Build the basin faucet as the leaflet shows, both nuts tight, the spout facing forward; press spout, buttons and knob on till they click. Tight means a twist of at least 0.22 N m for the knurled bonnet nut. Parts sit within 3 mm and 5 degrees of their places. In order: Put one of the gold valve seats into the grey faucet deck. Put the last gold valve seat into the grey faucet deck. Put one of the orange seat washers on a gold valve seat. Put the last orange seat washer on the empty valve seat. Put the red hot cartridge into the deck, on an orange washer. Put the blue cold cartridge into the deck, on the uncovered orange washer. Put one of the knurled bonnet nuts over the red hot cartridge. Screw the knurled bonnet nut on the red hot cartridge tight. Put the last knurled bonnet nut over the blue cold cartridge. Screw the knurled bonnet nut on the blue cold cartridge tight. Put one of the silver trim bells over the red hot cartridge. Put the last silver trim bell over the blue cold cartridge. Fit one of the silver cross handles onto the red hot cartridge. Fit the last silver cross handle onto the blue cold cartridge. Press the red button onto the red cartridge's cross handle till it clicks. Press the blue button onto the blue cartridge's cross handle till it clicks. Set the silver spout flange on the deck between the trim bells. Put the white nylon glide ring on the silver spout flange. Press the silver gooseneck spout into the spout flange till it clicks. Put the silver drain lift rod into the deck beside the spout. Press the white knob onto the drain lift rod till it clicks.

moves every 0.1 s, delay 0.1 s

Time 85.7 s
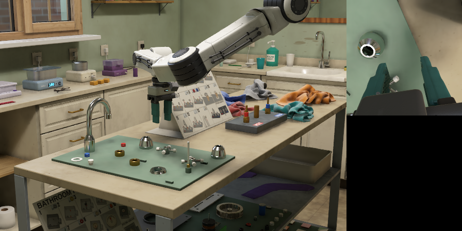C513 R487611686500600500570499571047e511550607

R462509466499481500500
R461509465499481501500e504498490
R462510466500482501500e502497493
R463513466500483501500e501499496
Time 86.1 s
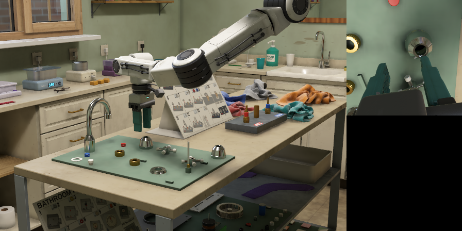C513 R470615671500600500548500588047e514550601

R468516470500486500500
R474519476500488500500
R483519485500492501500
R491516493500495501500
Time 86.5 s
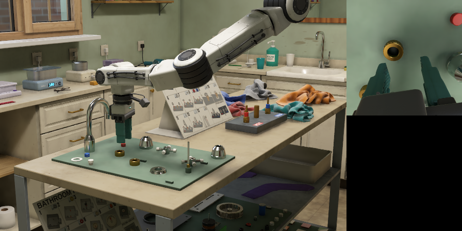C513 R456622658501600500527499596047e514551601

R497510498
hold
R500500500
hold
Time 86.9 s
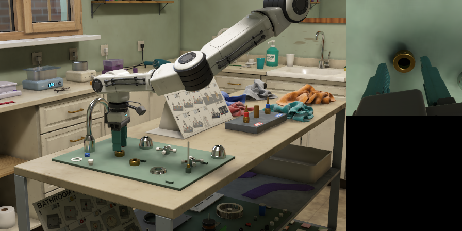C513 R453627656500600500523500597047e515553603

hold
R500504500
R500510500
R500512500
R500510500
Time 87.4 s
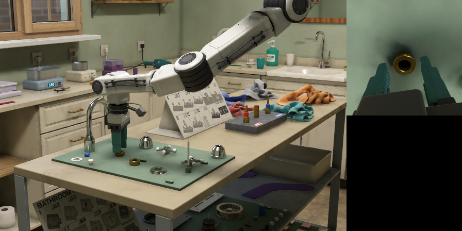C513 R453629656500600500523500597047e515553603

R500507500
R500504500
R500502500
hold
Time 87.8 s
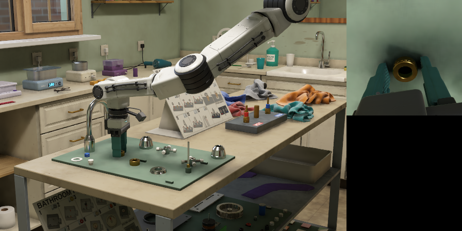C513 R453633656500600500523500597047e515555605

hold
R500499500500499500475
hold
hold
